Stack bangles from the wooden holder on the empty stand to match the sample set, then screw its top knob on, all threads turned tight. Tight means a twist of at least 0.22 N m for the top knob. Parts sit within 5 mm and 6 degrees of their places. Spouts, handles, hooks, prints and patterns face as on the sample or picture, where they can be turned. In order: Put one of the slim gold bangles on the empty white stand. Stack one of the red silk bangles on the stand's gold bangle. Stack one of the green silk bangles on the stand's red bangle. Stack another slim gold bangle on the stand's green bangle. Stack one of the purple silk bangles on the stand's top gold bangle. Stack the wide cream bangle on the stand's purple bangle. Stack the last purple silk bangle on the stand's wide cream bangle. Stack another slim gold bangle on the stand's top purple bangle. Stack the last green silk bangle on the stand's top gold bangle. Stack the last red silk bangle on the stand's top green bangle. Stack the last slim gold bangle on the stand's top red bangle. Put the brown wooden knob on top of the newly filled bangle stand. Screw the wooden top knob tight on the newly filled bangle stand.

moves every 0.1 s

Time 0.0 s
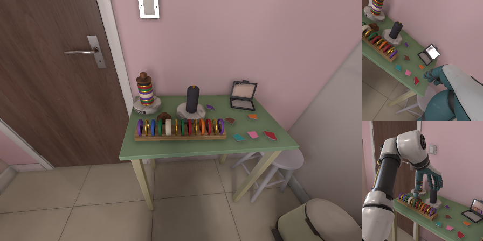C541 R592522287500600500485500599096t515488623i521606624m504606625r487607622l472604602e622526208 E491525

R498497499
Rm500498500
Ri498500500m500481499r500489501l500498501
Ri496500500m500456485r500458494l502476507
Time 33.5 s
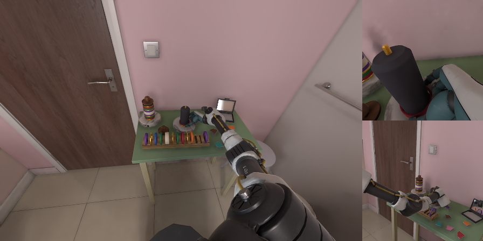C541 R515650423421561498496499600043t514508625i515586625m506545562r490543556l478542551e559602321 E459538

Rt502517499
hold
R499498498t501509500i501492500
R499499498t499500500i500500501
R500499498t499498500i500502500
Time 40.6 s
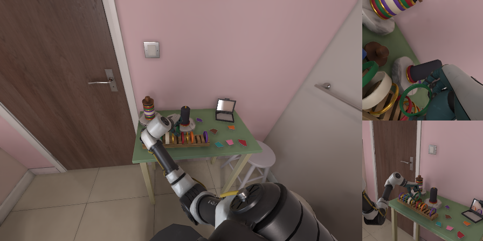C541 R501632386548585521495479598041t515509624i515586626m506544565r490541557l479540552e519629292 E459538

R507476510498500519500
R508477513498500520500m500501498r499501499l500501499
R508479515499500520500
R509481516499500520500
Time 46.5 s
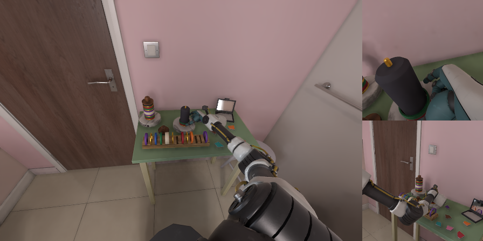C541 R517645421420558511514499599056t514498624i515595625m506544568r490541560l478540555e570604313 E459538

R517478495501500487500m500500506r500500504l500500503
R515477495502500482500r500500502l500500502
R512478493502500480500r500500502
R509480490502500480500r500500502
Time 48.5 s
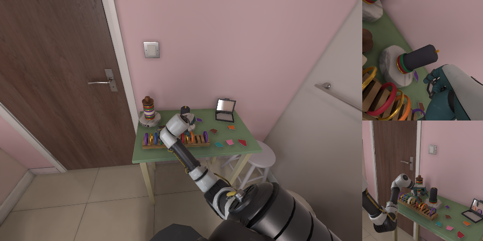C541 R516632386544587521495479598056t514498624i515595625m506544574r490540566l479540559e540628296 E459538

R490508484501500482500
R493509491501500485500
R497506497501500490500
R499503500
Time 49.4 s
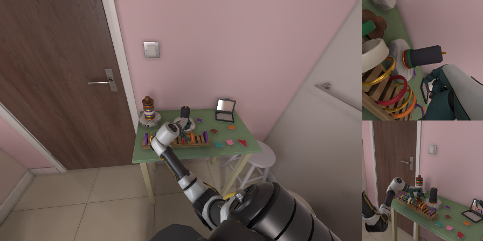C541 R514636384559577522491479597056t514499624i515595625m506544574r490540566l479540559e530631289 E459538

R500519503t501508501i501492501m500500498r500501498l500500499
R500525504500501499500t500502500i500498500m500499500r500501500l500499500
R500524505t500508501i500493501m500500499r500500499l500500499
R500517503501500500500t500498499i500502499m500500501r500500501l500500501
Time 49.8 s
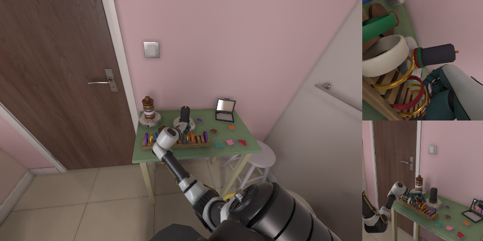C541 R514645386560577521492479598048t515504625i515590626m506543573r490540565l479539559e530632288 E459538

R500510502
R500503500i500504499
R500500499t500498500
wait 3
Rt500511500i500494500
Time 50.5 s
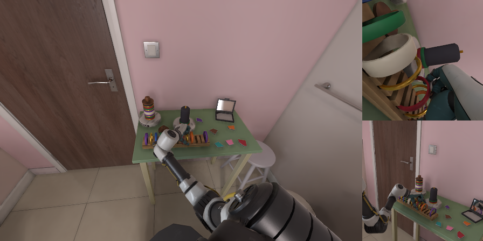C541 R514648386560577522492479597052t515501624i515592625m506543574r490540566l479539560e531632287 E459538

R499498499
Rt500504500i500494500
Ri500497500
Rt500504500i500493500m500500499r500500499l500500499
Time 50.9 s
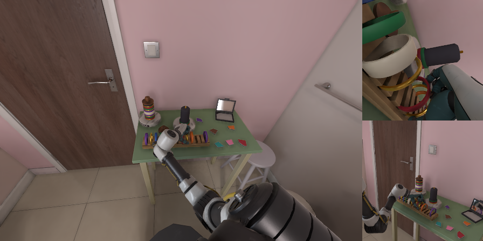C541 R514648386560577522492479597044t515507625i515587625m506543574r490540566l479539560e530632288 E459538

Rt500509500i500491501m500500497r500500497l501500497
R500495499
R500489498t501510500i501491500m500500497r500500497l501501497
R500482498m500500497r500500497
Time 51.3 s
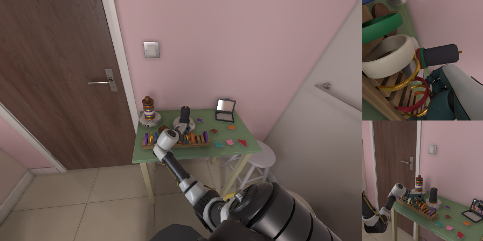C541 R514647386560577522492479597042t515508625i515586626m506543571r490540563l479539557e530632288 E459538

R500475497m500500497r500500497l500500498
R500470497500500503500m500500497r500500497l500500498
R501468497499500509500
R502469499499500515500m500500497r500501497l500501498
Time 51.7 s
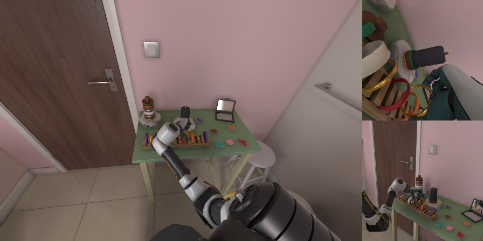C541 R514636386556580522493479597042t515508625i515586625m506544567r490540559l479540554e531631291 E459538

R503470501499501518500
R503472504498501519500m500500497l500501498
R503473507498500520500m500501498r499501498
R502474510499500520500
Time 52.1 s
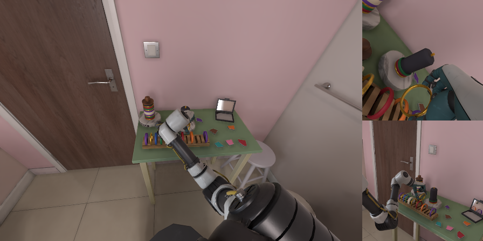C541 R514627387536591519498480598042t515508625i515586625m506544564r490541557l478541552e541626300 E459538

R502477512499500520500
R502479514499500520500
R503481516498500520500
R503484518498500520500
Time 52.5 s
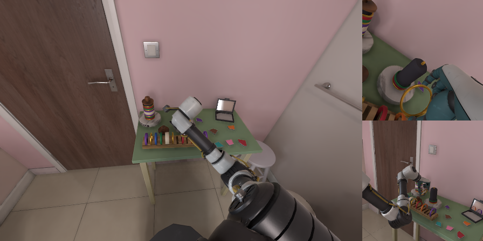C541 R514618394506598518504482598042t515508625i515586625m506545563r490542556l478541551e558614309 E459538

R502486520498500520500
R502488521499500521500
R502489521499500521500
R502490522499500520500
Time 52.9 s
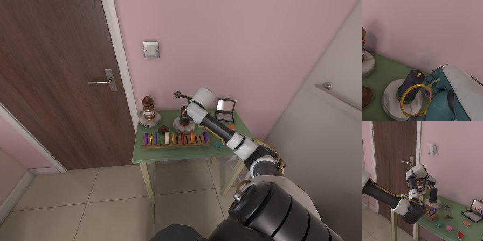C541 R514614402478596515509487599042t515508625i515586625m506545563r490542556l478541551e576597314 E459538

R502491522499500520500
R502492523499500520500
R503492523499500520500
R502494523499500521500
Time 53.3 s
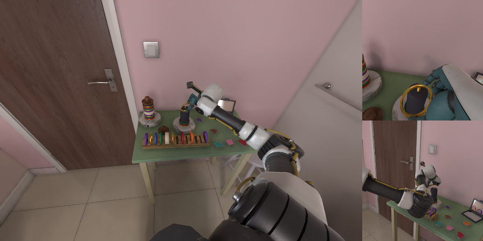C541 R514610412451586513512492599042t515508625i515586625m506545563r490542556l478541551e582587316 E459538

R502497523499500520500
R502504521499500519500
R501511516499500518500
R501514509499501516500
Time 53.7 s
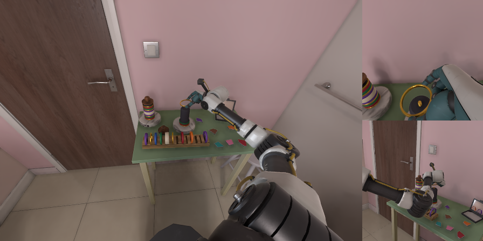C541 R514611420432572511513497599042t515508625i515586625m506545563r490542556l478541551e579589317 E459538

R501511503500501512500
R501506499500500506500
R501502498500500502500
hold
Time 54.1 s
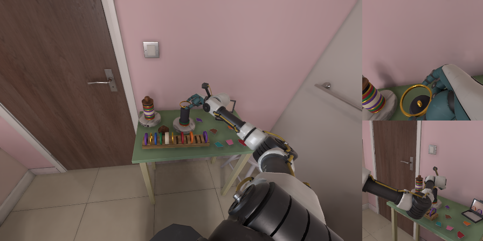C541 R514615422422562511514500599042t515508625i515586625m506545563r490542556l478541551e579590316 E459538

hold
R500506499501500502500
R500513499502500504500
R500518499502500505500
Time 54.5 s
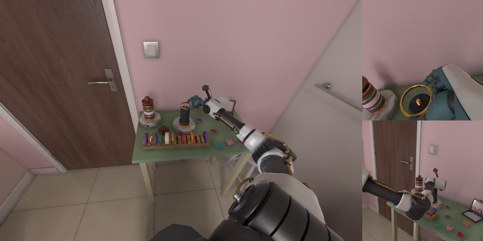C541 R514618422421560512514499599042t515508625i515586625m506545563r490542556l478541551e579592315 E459538

R500516499
R500516499
R500516499
R499523498
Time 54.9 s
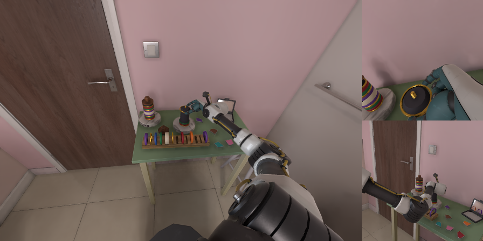C541 R514625422419557512514498599042t515508625i515586625m506545563r490542556l478541551e576597314 E459538

R499530498
R500536498
R500535499
R500530498
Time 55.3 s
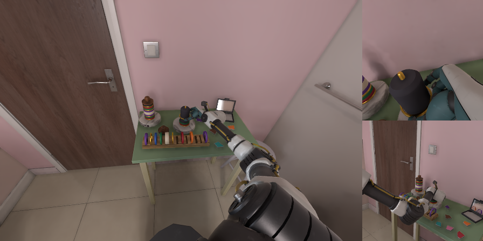C541 R514640422419557512514498599042t515508625i515586625m506545563r490542556l478541551e570603313 E459538

R499519498
R500508498
R500501498
hold
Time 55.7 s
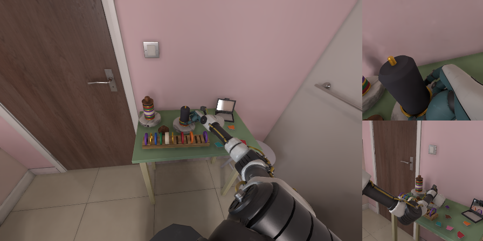C541 R514646422419557512514498599042t515508625i515586625m506545563r490542556l478541551e567606313 E459538

Rt499510500m500501499r500501500
hold
Rt499505500i500496500
R499499499t501500500i500499500m500499501r500499500
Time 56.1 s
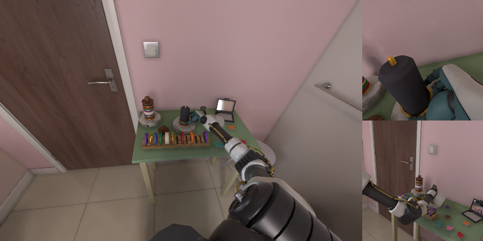C541 R514646422419557512514498599043t515508625i515586625m506545562r490542556l478541551e567606313 E459538

R499500499t500497500i500502500
Rt500496500i500504500
R499498498t499492500i500509500m500499503r500499502l500499501
R500495498m500500506r500498503l500499504
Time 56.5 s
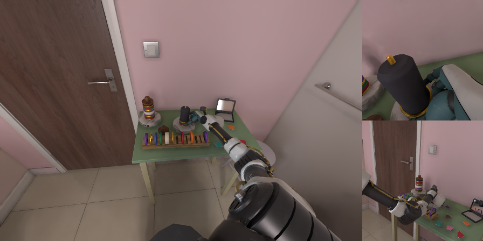C541 R514646422419557512514499599053t515501625i515593626m506544565r490541557l478541552e567606313 E459538

R504492497i500504500m500499507r500499506l500499503
R512490496m500500506r500500504l501499505
R519488495500500497500m500500504r500500503l501499504
R521486494501500490500m500500503r500500502l501499504
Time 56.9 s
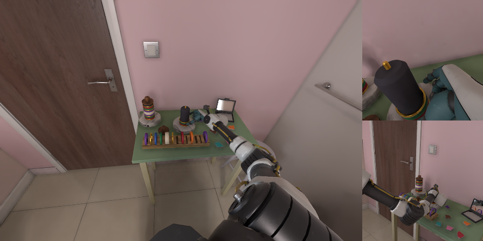C541 R519644422420558512514498599056t515498625i515595626m506544572r490540562l479539557e572603313 E459538

R519485493501500484500r500500502l500500502
R515485491501500481500r500500502
R513486489502500480500r500500502l500500501
R512488486502500479500
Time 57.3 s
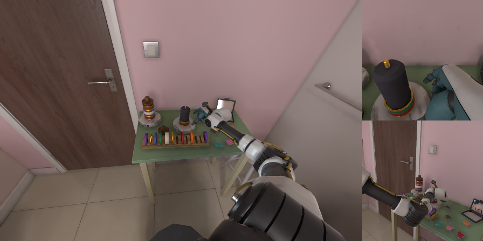C541 R527639418440579514513492599056t515498625i515595626m506543574r490540565l478539560e580597311 E459538

R511489484502500479500
R509490483501500480500
R507492481501500480500
R505492479501500480500
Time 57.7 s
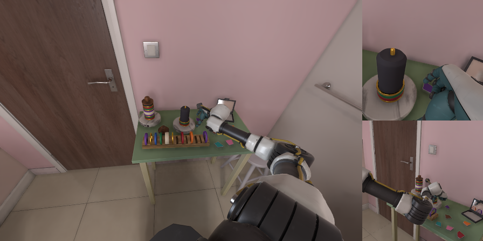C541 R531637413462591516510488599056t515498625i515595626m506543574r490540566l479539560e587589309 E459538

R504493479501500480500
R503493479501500479500
R503494479501500479500
R503494479501500480500
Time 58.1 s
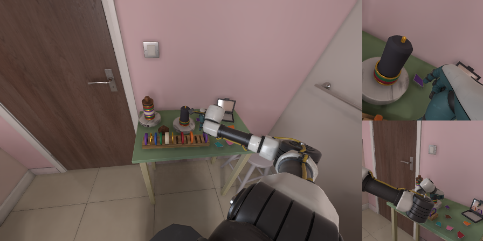C541 R534634403493598518506483598056t515498625i515595626m506543574r490540566l479539560e590585309 E459538

R504495479501500480500
R504495479501500480500
R504496479501500479500
R503496480501500479500
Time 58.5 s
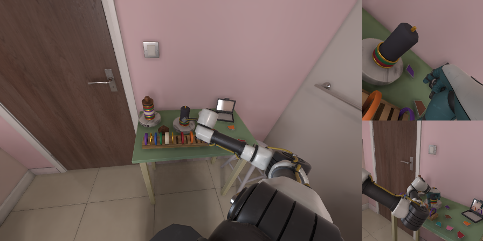C541 R537633395521596520500480598056t515498625i515595626m506543574r490540566l479539560e586595306 E459538

R503497479501500479500
R504498479501500480500
R504501481502500480500
R505505483502501480500
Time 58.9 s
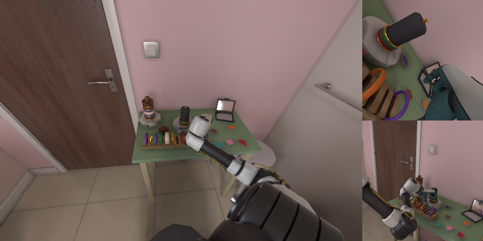C541 R540633388547586521495479598056t515498625i515595626m506543574r490540566l479539560e576612299 E459538

R503507488501501483500
R501507494500500488500
R499504499500500493500
hold
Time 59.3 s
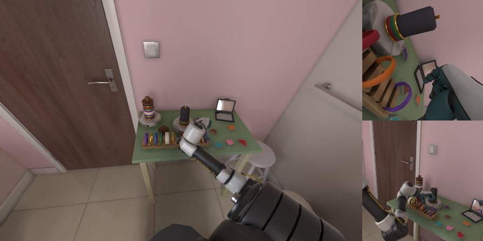C541 R541635386560577521492479598056t515498625i515595626m506543574r490540566l479539560e567621294 E459538

R500499500
hold
hold
R499499499
hold
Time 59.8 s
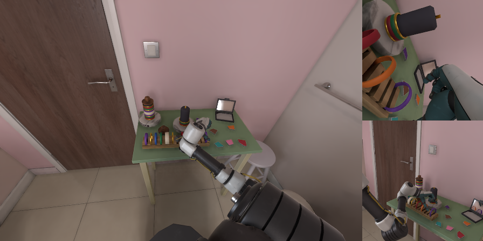C541 R541636386560577521492479598056t515498625i515595626m506543574r490540566l479539560e566621294 E459538

R499504500t500501500i500498500
R499513503t500505501i500494501m500500498r500501499l500500498
R499521504t500501500i500499500m500500501r500501500l501500500
R499525505t500504500i500496500m500500499r500500499l500500499
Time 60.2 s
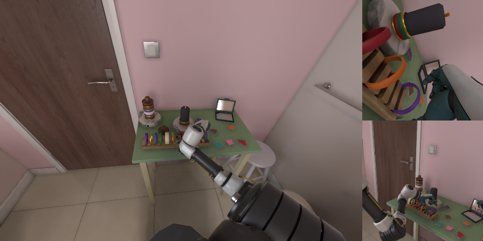C541 R541641387560577521492479598052t515501625i515592626m506543573r490541565l479539559e564623292 E459538

R499521504t500498500i500501500m500500501r500500501l500500501
R499514503501499499500t500503500i500496500m500500499r500500499l500500499
R499506501t500499500i500499500m500500501r500500501l500500501
Rt500505500i500495500m500500499r500500499l500500499
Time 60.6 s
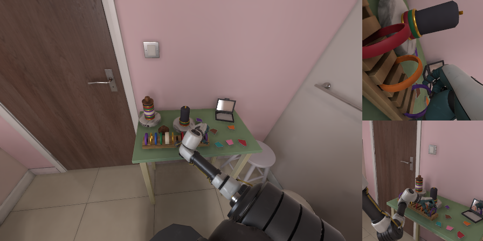C541 R541648389560577522491479597049t515502625i515589626m506543574r490540565l478539559e561625290 E459538

Rt500499499i500504499m500500501r500500501l500500501
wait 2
Ri500501500
Rt500499500
R500499500
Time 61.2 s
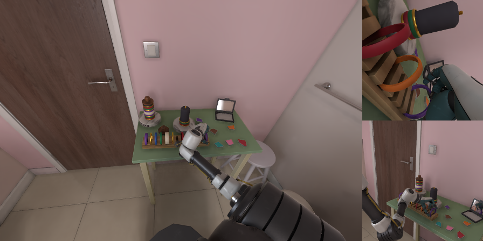C541 R541648389560577522491479597052t515501624i515593625m506543574r490540566l478539560e562625290 E459538

hold
hold
hold
Rt500511500i500489500
Rt500506501i500494501m500500499l501500499
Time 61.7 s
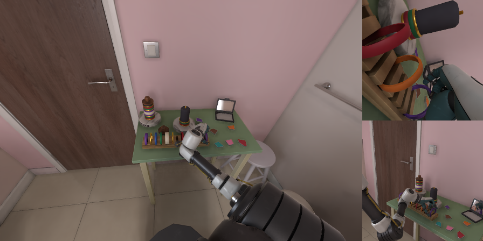C541 R541648389560577522491479597048t515503624i515590625m506543574r490540566l478539560e562625290 E459538

Rt500504500i500496500m500501500l501500500
Rt500502500i500496500
Rt501509500i501490500m500500498r500500498l500500498
Rt501516499i501484499m500500497r500500497
R500495499t501517499i501484499m500500497r500500497l501500497
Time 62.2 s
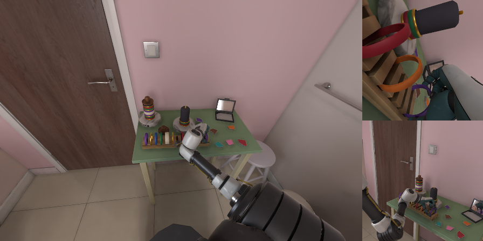C541 R541648389560577522491479597042t515507625i515585626m506544572r490540564l479539558e562625290 E459538

R500490499i501484499m500500497r500500497l501501497
R499482499m500500497r500500497
R499475497t500516499m500500497r500500497l500500498
R500470493501500503500m500500497r500500497l500500498
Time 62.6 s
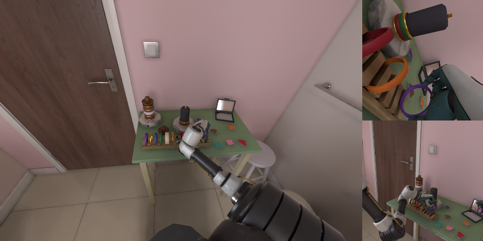C541 R541641388560577522491479597042t515508625i515585626m506544568r490540560l479540555e563623292 E459538

R502469487502499508500
R501470490505497513500m500500497r500501497l500501498
R499471502508495515500
R494476518509494515500m500500497l500501498
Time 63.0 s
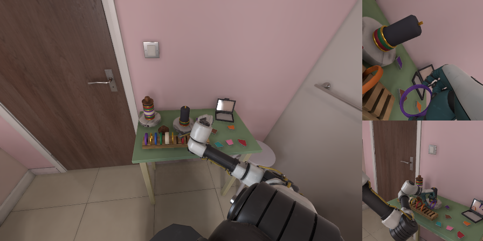C541 R541629388544584532491469595042t515508625i515585626m506544565r490541557l479541552e580610297 E459538

R489482531508493515500
R485495540506493514500m500501498r499501499l500501499
R483511542504494512500
R486518543502494511500
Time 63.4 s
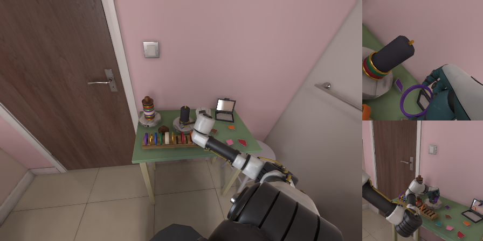C541 R534630404525588541489460591042t515508625i515585626m506545562r490542556l478542551e580606302 E459538

R495512544502494513500
R501496541502495517500
R501479531501497519500
R497464521501499519500
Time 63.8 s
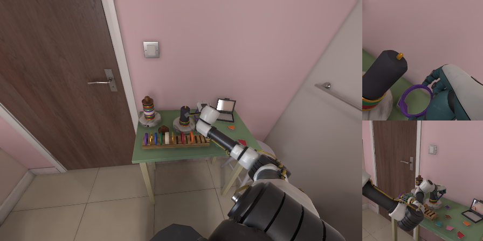C541 R533627419501590543494457590042t515508625i515585626m506545562r490542556l478542551e577604307 E459538

R495456512500500519500
R493457507499500519500
R491461503498500519500
R488470502496500519500
